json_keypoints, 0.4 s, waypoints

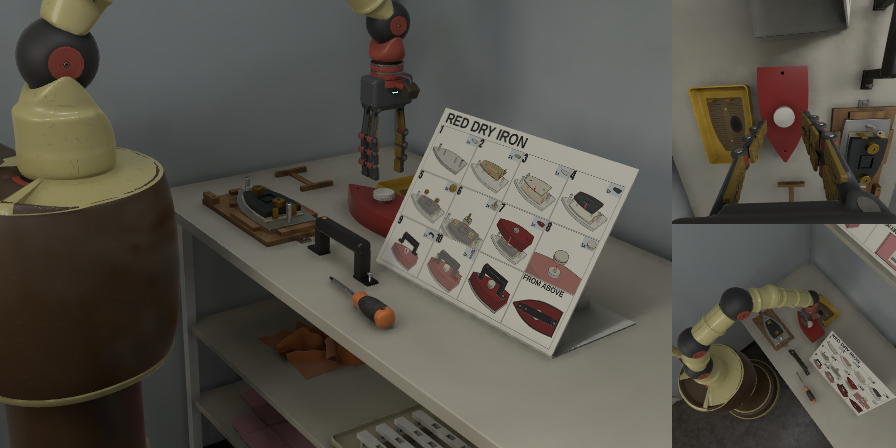R 619 -164 117, 1 0 -100, -99 16 -1, 56. Base. Camera -667 -1412 701, 63 68 -37, 74 -68 1
{"arm": {"points": [618.7, -163.4, 236.6, 657.0, -169.7, 116.8, 581.9, -157.5, 116.3]}, "base": [0.0, 0.0, 0.000]}

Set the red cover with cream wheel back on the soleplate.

{"arm": {"points": [619.4, -163.4, 189.9, 657.5, -170.0, 70.1, 582.6, -157.1, 69.7]}, "base": [-0.1, 0.1, 0.000]}
